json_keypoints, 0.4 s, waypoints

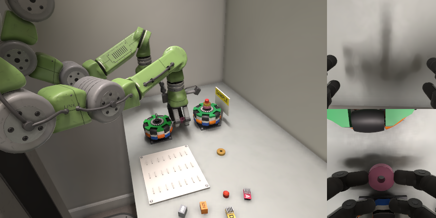R 467 115 39, 1 0 -100, 0 -100 0, 25, tips 18 -20 131, 18 20 130, -18 16 128, -18 -15 128. L 397 337 75, 0 0 -100, -100 0 0, 113, tips 18 65 147, 18 -65 147, -18 -65 147, -18 65 146. Base. Camera 293 -544 513, 15 85 -51, 97 -24 -10
{"right": {"points": [466.4, 114.9, 159.1, 467.1, 137.2, 39.1, 467.0, 92.4, 39.2], "thumb": [18.5, -20.3, 130.6], "index": [18.4, 20.5, 130.3], "middle": [-18.4, 16.0, 128.4], "ring": [-18.4, -15.3, 128.5]}, "left": {"points": [396.7, 337.1, 195.0, 329.9, 336.5, 75.0, 463.3, 336.8, 75.0], "thumb": [18.4, 64.8, 146.6], "index": [18.4, -64.6, 147.0], "middle": [-18.4, -64.7, 146.9], "ring": [-18.4, 65.2, 146.4]}, "base": [0.0, 0.0, 0.000]}

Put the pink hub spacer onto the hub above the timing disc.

{"right": {"points": [429.8, 137.5, 249.3, 430.2, 151.9, 129.3, 429.8, 122.5, 129.4], "thumb": [18.5, -16.3, 129.1], "index": [18.4, 14.1, 128.6], "middle": [-18.4, 14.9, 128.5], "ring": [-18.4, -14.7, 128.5]}, "left": {"points": [396.4, 337.2, 194.9, 329.5, 337.4, 74.9, 463.3, 336.3, 75.0], "thumb": [18.3, 65.6, 146.6], "index": [18.4, -64.4, 146.9], "middle": [-18.4, -64.4, 146.8], "ring": [-18.4, 65.9, 146.3]}, "base": [-0.3, 0.3, 0.000]}
